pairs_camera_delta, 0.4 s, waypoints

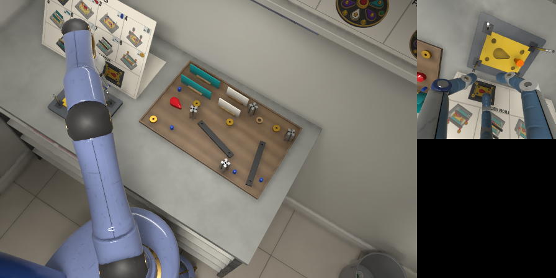R -358 -183 1254, -6 37 93, -74 -64 21, 42, tips 0 -29 147, 25 14 147, -25 15 147. Base. Camera 2079, 7 -40 -91

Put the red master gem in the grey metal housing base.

position x=+101 y=+5 z=+15 rotation rx=+1.1 ry=-9.5 rz=-22.9 grip=-1 thumb thumb_x=+0 thumb_y=+0 thumb_z=+0 index index_x=+0 index_y=+0 index_z=+0 middle middle_x=+0 middle_y=+0 middle_z=+0 | base forward=+0 left=+0 turn_left=+0.0
